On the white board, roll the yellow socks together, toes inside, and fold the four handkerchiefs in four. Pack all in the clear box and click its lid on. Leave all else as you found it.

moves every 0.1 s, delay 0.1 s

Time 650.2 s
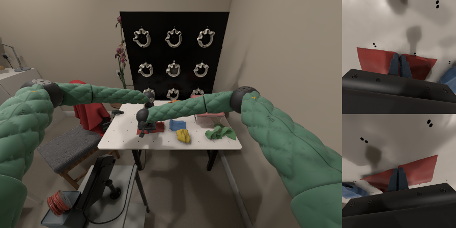C537 R462653412500592538400500498002e579560365 L462654436501600496600499502006e379549355 E502536

hold
L501499499
hold
hold
hold
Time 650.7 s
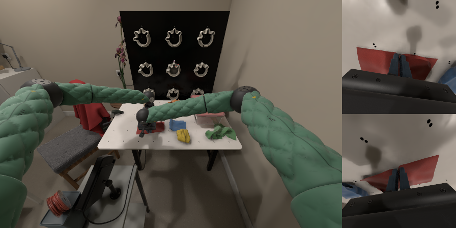C537 R462653411500593538400500498006e580560365 L462654435501600496600500502006e379549354 E502536

R501499499500500500497 L501499499500500500497
hold
hold
hold
hold
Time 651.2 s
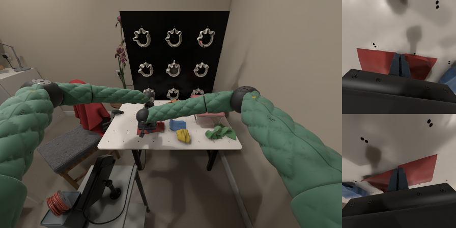C537 R463653411500593538400500498002e580560365 L463654435501600495600499502003e379549354 E502536

hold
L500499499501500500504
hold
L500499498500500500500
hold
L501499499
hold
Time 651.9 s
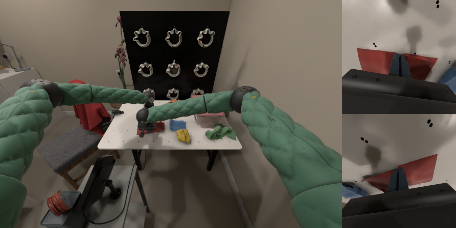C537 R463653411500593538400500498002e580560365 L462654435501600496600499502004e379549354 E502536

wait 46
R501494499 L501494499
R501489498 L501489498
R500481498 L501481498
R500476497 L500475497
